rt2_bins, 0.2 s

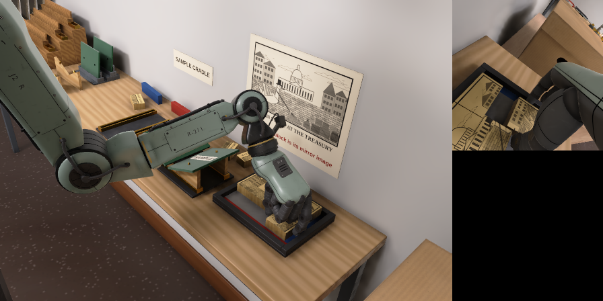R 331 -475 36, -1 1 -100, -51 -86 0, 40, tips 18 16 149, 19 95 150, 8 55 76, -13 51 67. Base. Camera -346 -540 646, 80 25 -55, 32 -95 5

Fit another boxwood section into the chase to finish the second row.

0 128 128 130 128 128 128 162 128 128 128 128 130 128 128 128 128 128 128 128 128 128 128
